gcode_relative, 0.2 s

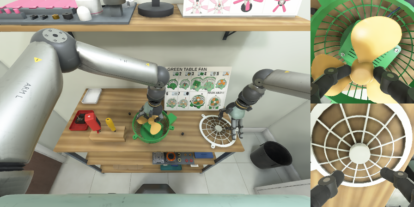R 492 -399 93, -8 14 -99, -96 -28 4, 50, tips 0 -35 145, 23 103 129, 0 33 147, -23 100 131. L 498 19 127, 4 11 -99, -30 -95 -12, 29, tips 0 24 144, 23 -78 145, 0 -23 146, -23 -78 145. Base. Head 0 50. Camera 133 -2 700, 64 0 -77, 0 -100 0

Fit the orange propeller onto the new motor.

T1 G91 G1 X0.0 Y0.0 Z0.0 A0.0 B0.0 C0.0 S50.1
T2 G91 G1 X1.0 Y2.3 Z-2.3 A-1.3 B1.0 C19.5 S14.3
